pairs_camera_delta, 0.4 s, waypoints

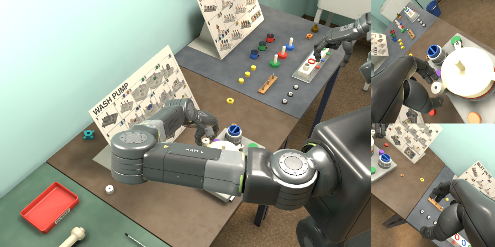R 473 -206 1284, -1 69 72, -90 -32 30, 62, tips 15 9 124, 24 85 126, 6 85 125, -10 40 66, -22 39 60. L 65 54 1302, -1 69 72, -71 50 -50, 33, tips 15 -23 124, 24 -71 125, 6 -71 125, -10 -40 66, -22 -39 60. Base. Camera 1927, 1 -69 -72

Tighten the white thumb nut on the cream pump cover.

R: position x=+0 y=+0 z=+0 rotation rx=+0.0 ry=-0.3 rz=-0.5 thumb thumb_x=+0 thumb_y=+0 thumb_z=+0 index index_x=+0 index_y=+0 index_z=+0 middle middle_x=+0 middle_y=+0 middle_z=+0 ring ring_x=+0 ring_y=+0 ring_z=-1 little little_x=+0 little_y=+0 little_z=+0 | L: position x=+2 y=+0 z=-1 rotation rx=+0.3 ry=-18.4 rz=-19.7 grip=+1 thumb thumb_x=+0 thumb_y=+0 thumb_z=+0 index index_x=+0 index_y=+0 index_z=+0 middle middle_x=+0 middle_y=-1 middle_z=+0 ring ring_x=+0 ring_y=+0 ring_z=+0 little little_x=+0 little_y=+0 little_z=+0 | base forward=+0 left=+0 turn_left=-0.1
